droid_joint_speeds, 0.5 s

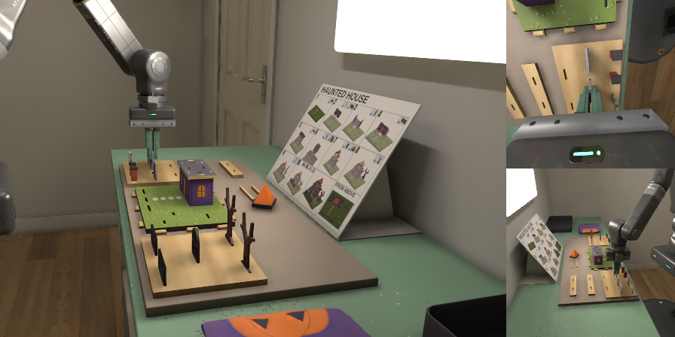R joints -19 42 99 0 39 119, 499 82 76, 0 0 -100, -99 17 0, 3. Torso joints 477. Base. Camera 165 -1072 366, 46 85 -26, 88 -47 4

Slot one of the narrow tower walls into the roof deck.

[0.13, -0.22, -0.05, 0.00, 0.27, -0.49, 1.00, 0.000, 0.000, 0.000, 0.000]
